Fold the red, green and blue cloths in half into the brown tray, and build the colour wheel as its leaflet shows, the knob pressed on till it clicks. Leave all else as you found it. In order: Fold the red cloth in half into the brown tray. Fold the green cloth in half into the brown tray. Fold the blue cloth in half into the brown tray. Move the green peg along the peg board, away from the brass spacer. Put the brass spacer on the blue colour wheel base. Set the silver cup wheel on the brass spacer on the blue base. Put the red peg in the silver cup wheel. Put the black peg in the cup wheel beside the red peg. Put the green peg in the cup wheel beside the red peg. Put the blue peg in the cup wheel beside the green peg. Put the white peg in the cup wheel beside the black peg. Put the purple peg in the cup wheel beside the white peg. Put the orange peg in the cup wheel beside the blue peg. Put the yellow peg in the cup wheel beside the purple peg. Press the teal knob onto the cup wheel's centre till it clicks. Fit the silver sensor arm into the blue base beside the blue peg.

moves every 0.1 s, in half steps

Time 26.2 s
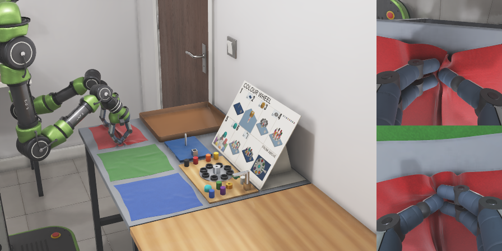C524 R425742761498600499407498464000t500497640i512506643m488507643e351717700 L410741803498600499593502535000t500507643i512492645m488492645e314717799

Rm500486494 L500504500t500480489i500518492m500517492
Ri500487494m500486494 Lt500481489
Rt500515492 L500506500m500517492
R500504498
Rm500486493 Li500517492
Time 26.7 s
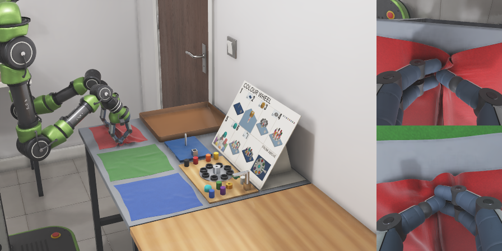C524 R426742761498600499407498464000t500499640i512503643m488506644e352717700 L410741803498600499593502535000t500505642i512494644m488493645e314717799

R498506498i500488494m500485493
hold
Rt500514492
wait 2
R498504498 L498502502
R498500498 L498500502
R498496498 L498494502
R498490498 L498490500
R498482498 L498484500
R498478498t500514492 L498480500
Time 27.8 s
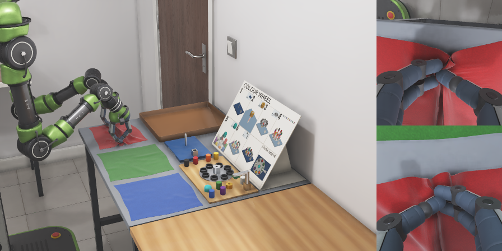C524 R425740761498600499407498464000t500499640i512503643m488505644e352717700 L410740803498600499594502535000t500505642i512495644m488493645e315717799

R500476498m500485493 L498478500
R500478498 L498478500
R500478500t500514492 L498480500
R498482498i500488494 L498482500m500517492
R498486498m500485492 L500486500
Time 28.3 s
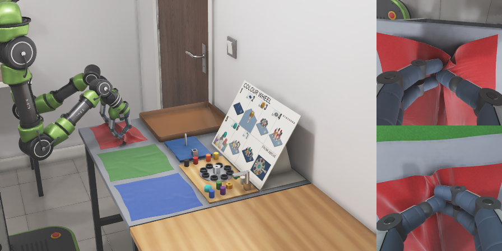C524 R426736761498600499407498464000t500499640i512503643m488505644e353717702 L410736803498600499594502535000t500505642i512495644m488493645e316716799

R500490498 L500490498
Ri500487494 L498494498
hold
Rt500515492 L498498500
hold
Rm500484492
Rt500515491i500487493
R498498500i500486493
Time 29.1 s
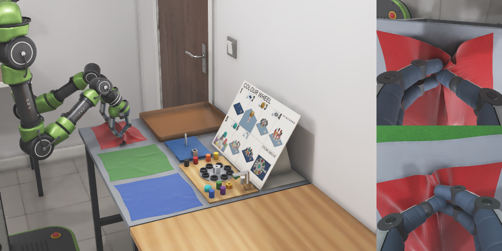C524 R426735761498600499407498464000t500500640i512503644m488505645e354716702 L410734803498600499594502535000t500505642i512495644m488494645e317716799

R498492500 L498494500
R498486498 L498486500
R498472498 L498472500
R498460500 L500460498
R498444500502500498500 L500446498502500498500
